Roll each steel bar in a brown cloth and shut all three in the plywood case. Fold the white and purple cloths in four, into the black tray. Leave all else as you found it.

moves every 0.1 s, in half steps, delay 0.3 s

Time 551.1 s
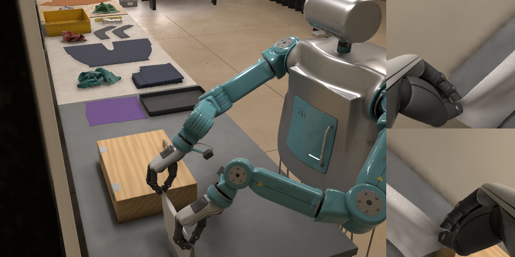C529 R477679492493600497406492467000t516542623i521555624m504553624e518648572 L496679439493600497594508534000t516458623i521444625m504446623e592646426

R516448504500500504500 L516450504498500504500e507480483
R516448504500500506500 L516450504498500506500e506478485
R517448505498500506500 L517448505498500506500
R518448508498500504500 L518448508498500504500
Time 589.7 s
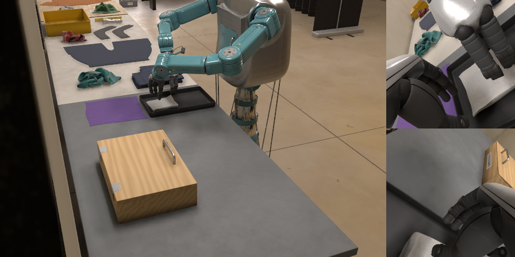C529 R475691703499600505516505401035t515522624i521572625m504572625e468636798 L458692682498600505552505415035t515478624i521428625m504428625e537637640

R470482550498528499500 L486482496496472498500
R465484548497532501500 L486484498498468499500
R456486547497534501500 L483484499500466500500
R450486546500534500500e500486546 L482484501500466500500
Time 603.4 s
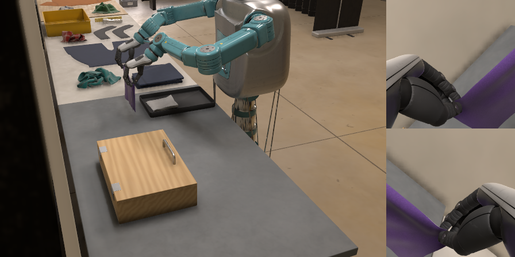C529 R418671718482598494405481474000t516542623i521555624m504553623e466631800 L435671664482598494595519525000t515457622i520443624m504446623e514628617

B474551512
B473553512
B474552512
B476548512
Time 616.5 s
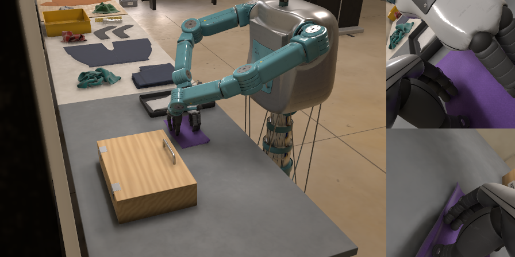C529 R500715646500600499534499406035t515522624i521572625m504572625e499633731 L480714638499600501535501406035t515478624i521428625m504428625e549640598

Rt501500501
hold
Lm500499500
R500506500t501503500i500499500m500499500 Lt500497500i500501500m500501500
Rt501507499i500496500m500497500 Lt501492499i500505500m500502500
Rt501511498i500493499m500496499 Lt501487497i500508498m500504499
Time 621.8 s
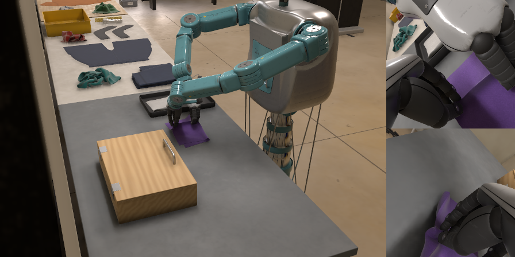C529 R500706646500600499534499406000t515541623i520556625m505556624e497626732 L480706639499600500535501406000t516458623i520444624m504445623e549634593

R499460502 L498460504
R500464504 L498462506
R499464508 L499464508e497474497
R497466512 L497466512e496474500
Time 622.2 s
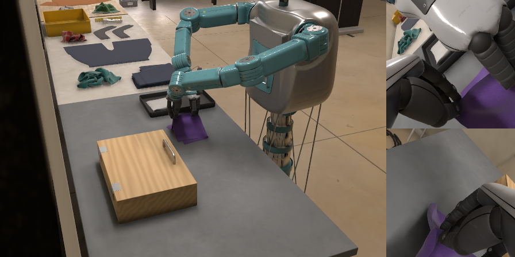C529 R500696647500600499535499406000t515541623i520556625m505556624e496620734 L480696639499600500535501406000t516458623i521444624m504446624e549628590

R496466516 L496466514e494478504
R497466518 L495466517e492480508
R497466518 L496466520
R496468520 L497468523
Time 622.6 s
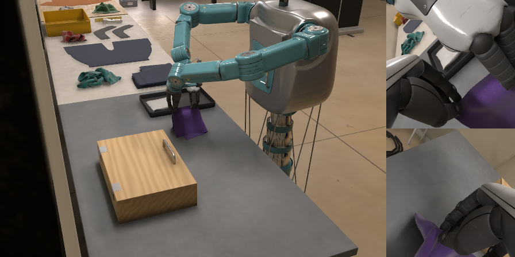C529 R499689648500600500535500406000t515541623i520556625m505556624e496615736 L479689640499600500535501406000t516458623i521444624m504446624e548623590

R495468522 L495468522
R494470524 L495470522
R497482516 L497482516
L500494506
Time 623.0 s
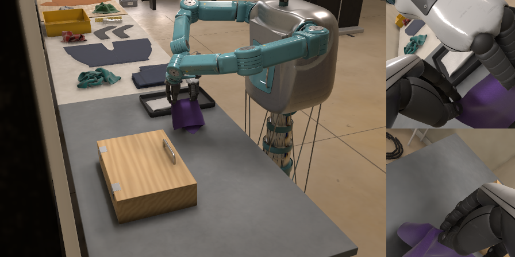C529 R499681652500600500535499406000t515541623i520556625m505556624e496611741 L479682645499600501535501406000t516458623i521444624m504446624e547619591

hold
hold
hold
hold
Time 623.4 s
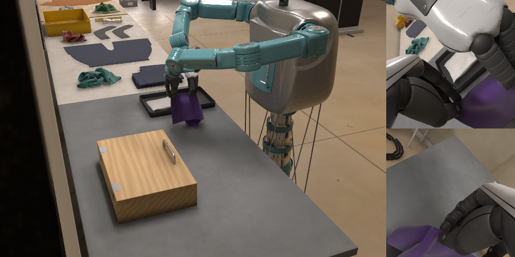C529 R498677656500600500535499406000t515541623i520556625m505556624e496609745 L478677648500600500535501406000t516458623i521444624m504446624e546617593

hold
R500500500
hold
hold
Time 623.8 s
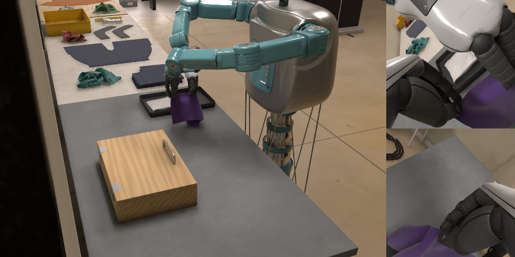C529 R498677656500600500535499406000t515541623i520556625m505556624e496609745 L478677648499600501535501406000t516458623i521444624m504446624e546617593

hold
hold
hold
hold
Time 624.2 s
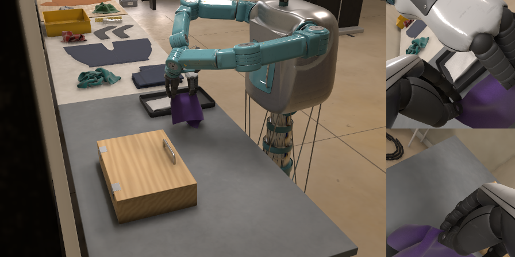C529 R498677656501600500535500406000t515541623i520556625m505556624e496609745 L478677648500600501535501406000t516458623i521444624m504446624e546617592

hold
Rt501513495i500491497m500496499
Rt501506498i500495499m500498500
R500498500t500495500i501503500m499503500
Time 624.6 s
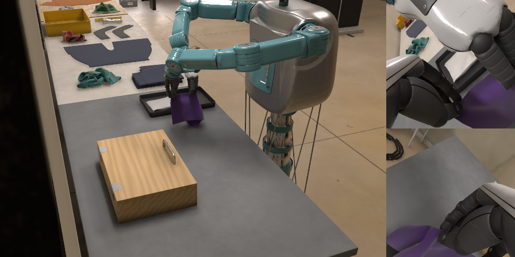C529 R498677656501600500535500406000t515541623i520556625m505556624e496609745 L478677648500600501535501406000t516458623i521444624m504446624e546617592

Rt500492501i501505501m499505501
Rt500491501i501506501m500506501
Rt500495501m500503501
Rt500495501i500505500m500504500
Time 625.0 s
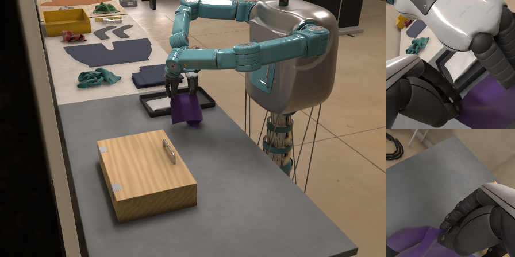C529 R498677656501600500535499406006t515537623i521558625m504558625e496609745 L478677648499600501535501406000t516458623i521444624m504446624e546617592

R500498500t500497500
R500494504500504500500t500496500i500504500m500504500 L500500500502498501500
R500490511500512500500t500497500m500503500 L498498499504490502500
R499486519500518500500t500496500i500504500m500504500e505470524 L496498498504486502500
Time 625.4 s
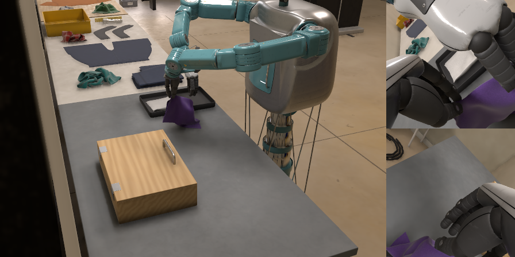C529 R498677656501600500535500406017t515531625i521563626m504563625e496609745 L478677648499600501535501406000t516458623i521444624m504446624e546617592

R497482527499520502500e507466529 L496500498504484502500
R496482531498518499500t500496500i500504500m500504500e509472536 L494502498504484502500
R495484533498518499500t500497500 L493500497504484502500
R495490533500522500500t500497500 L489500495506482502500
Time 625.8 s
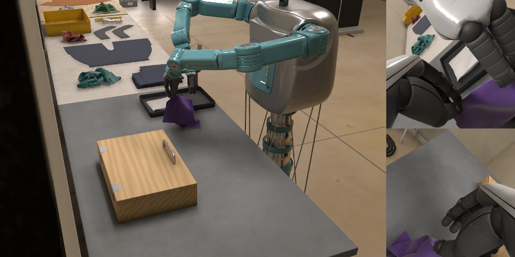C529 R498674659500600499524500403026t515527624i521568626m504568625e497604750 L477677647498600503543504410000t516458623i521444624m504446624e547616590

R496496531502528501500 L488502493507478505500
R496500531500532500500i500501500 L487506490510476508500e509490484
R494502530500534500500e512484529 L483508489509474510500e508490486
R494502530500534500500m500501500e509496530 L477512488509474510500e506496490
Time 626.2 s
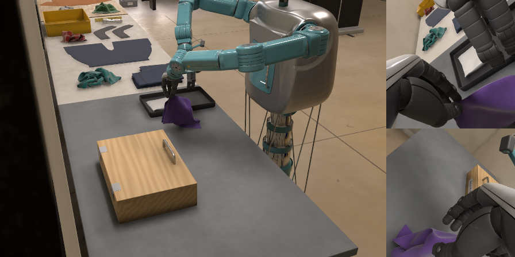C529 R497672665500600499510499401032t515524624i522570626m504570625e499599756 L475677647496600506553507415000t515458623i521444624m504446624e548616589

R495502528501534498500 L473514487510474508500
R494502526500534500500t500499500 L472516484511474509500
R494502526500534500500 L470518483509474510500
R494504524500534500500i500501500 L469520485509474510500
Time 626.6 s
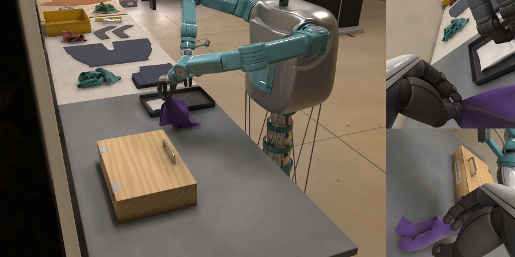C529 R495672672499600499486499401033t515523624i522571626m504571625e501595762 L471680645488599511567516428000t515458622i521444624m504446624e550615586

R493504521500534500500 L468516489509474510500
R495504517500534500500 L470518489509474510500
R495504513500534500500 L470518488506476511500e469440569
R495504513498534499500 L466512483505478513500e474468563
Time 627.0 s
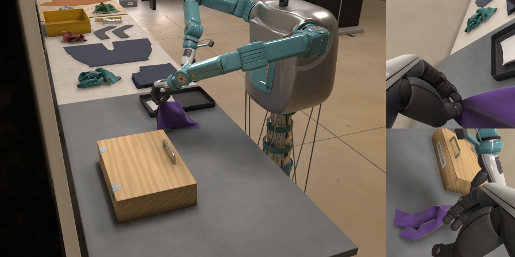C529 R494673678499600499459499409034t515522624i522572626m504571625e503598768 L463684641478596515579527445000t515458622i521444624m504446624e549613588

R495506513500532500500 L463514480505478515500e482500542
R495506511500532500500 L464518483503478514500e489520526
R495508511500532500500 L464522483503478514500e489534521
R498510510500532500500 L462520486503480514500e491538520
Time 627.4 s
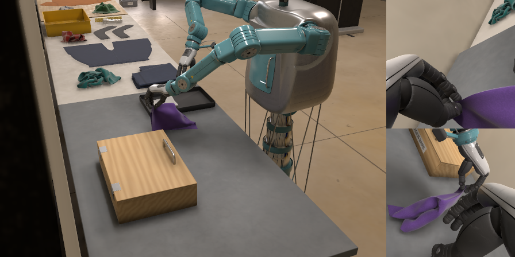C529 R493674681499600498438498422035t515522624i522572626m504571625e503601769 L456687638466593515584537461000t515458622i521445624m504446624e543606600

R498512510500534500500 L462522486503480514500e493544521
R497512507500534500500 L460522486505478515500e495550522
R498512506502532501500 L459522485505478515500e497558523
R498512506502532501500 L458524487505478513500e500566526
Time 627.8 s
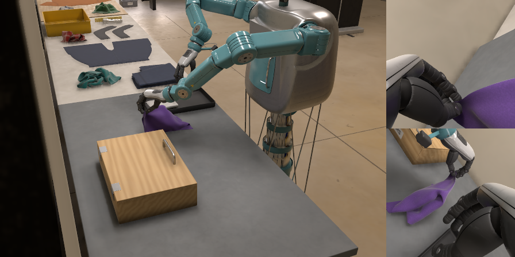C529 R492676683499600498420498439035t515522624i522572626m504571625e502604768 L448691635455589511585546474000t515458622i521445624m504446624e541614604

R500514504500532500500 L456524486505478513500e503576534
R499510502500526500500 L468520489504484512500e507564531
R500504500 L485510494e506534518
L496500498499498502500e502508505
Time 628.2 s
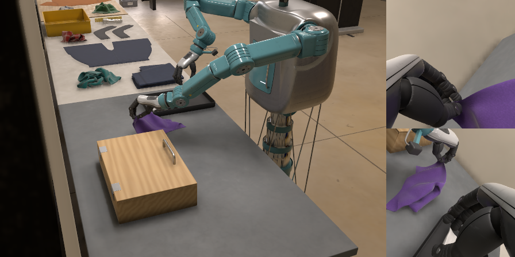C529 R491678684499600499408498460035t515522624i522572626m504571625e500606762 L438696631445583507583555490000t515458622i521445624m504446624e541628609

hold
hold
R498504499500486500500t500499500m500501500 L508492501499504493500
R499506497500472500500 L517482505496510483500e497454471
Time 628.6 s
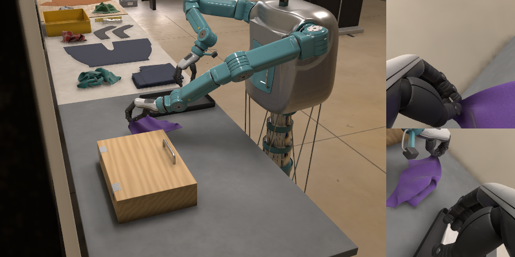C529 R492679684498600499406498466035t515522624i522572626m504571625e499607761 L436697630443582505582557493000t515458622i521445624m504446624e542633612

R497506497500468500500 L521474507495514481500e498446469
R498506495500468500500i500501500 L522476509495514481500e496444483
R497508492500466500500 L520476509495514481500e493444495
R495510491500466500500t500499500m500501500 L517478505495514481500e496450500
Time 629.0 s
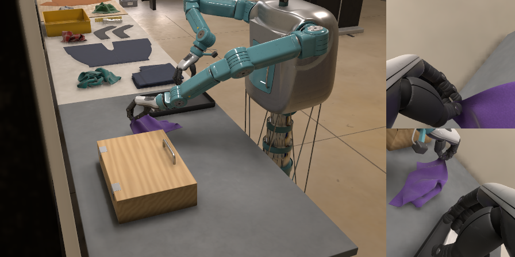C529 R491680684499600499411498454036t515522624i522572626m504572625e500607763 L439694631449586506585551488000t515458622i521445624m504446624e541628609

R496510490498468499500 L516480504495514481500
R496510490498468499500 L516484504495512481500
R496512490500468500500e501492503 L513486505496512479500
R495512487500468500500e499488493 L508488506496514479500
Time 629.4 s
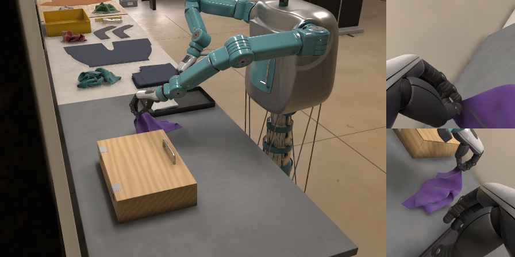C529 R491682682499600499425499433037t515521624i522573626m504573626e501607766 L443690633462592507590538478000t515458622i521445624m504446624e541617607

R495514485500466500500 L503490503495514481500e499512502
R494514484500464500500t500499500i499501500e496498490 L502494501496512483500e500522500
R493516480500466500500e494504484 L501498498498506488500
R492516477498466499500e492504477
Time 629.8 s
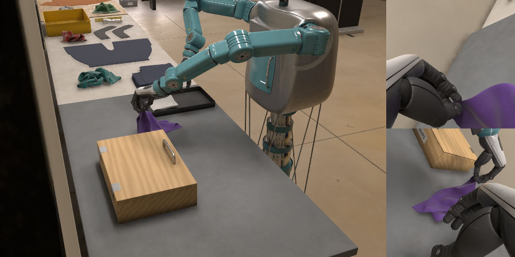C529 R490685679499600499446499416037t515521624i522573626m504573626e501605766 L446687634479597507591522466000t515458622i521445624m504446624e540613608

R491518475500466500500e491502475
R490518472500466500500m500501500e490502468
R492522473500464500500e489506463
R490522472500464500500e491514466
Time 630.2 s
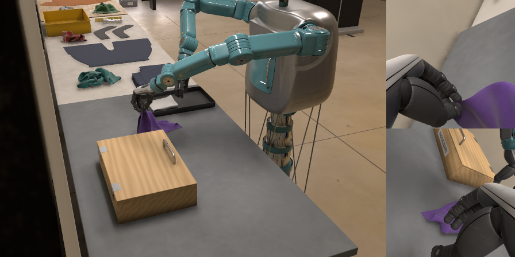C529 R488688674500600499469499405038t515520624i521574626m504573626e499605761 L447686634484598507592517464000t515458622i521445624m504446624e540615608

R488520471499466502500 L500500500
R493522471499466502500
R495520472500466500500
R494520474500468500500
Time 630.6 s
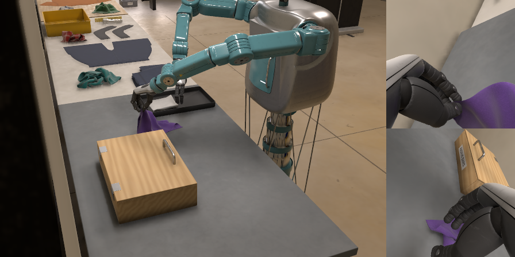C529 R486693668500600499494499400039t515520624i521574626m504574626e497609754 L447687634484598507591517464000t515458622i521445624m504446624e540615608

R492522473500470500500
R493524471500470500500
R495524470499470502500
R495524470499470502500
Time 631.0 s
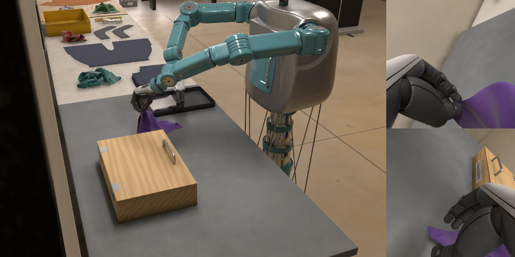C529 R484697662501600499518499402039t515520624i521574626m504574626e497621748 L447687634484598507592517464000t515458622i521445624m504446624e540615608

R495524472502472501500
R496522472502474501500
R497514481499482502500
hold
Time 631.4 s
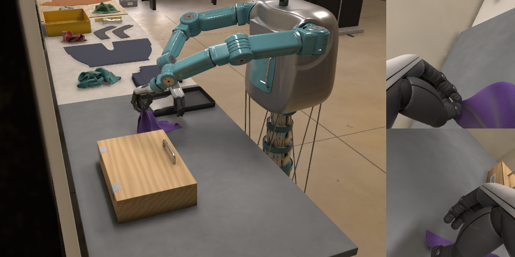C529 R483702656501600499539499408039t515520624i521574626m504574626e498629738 L447687634484598507592517464000t515458622i521445624m504446624e540615608

hold
hold
hold
hold
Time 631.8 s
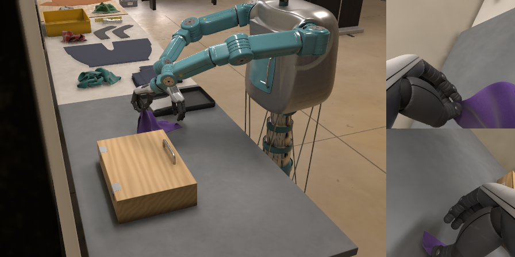C529 R483704653500600499546499411039t515520624i521574626m504574626e499632733 L447687634484598507591518464000t515458622i521445624m504446624e540615608

R497514497
R495528496500498500500t501500500i500499500m500499500
R494534493
R494530493500498500500t500501500i500498500e506514476
R496524494t500501500i500499500m500499500
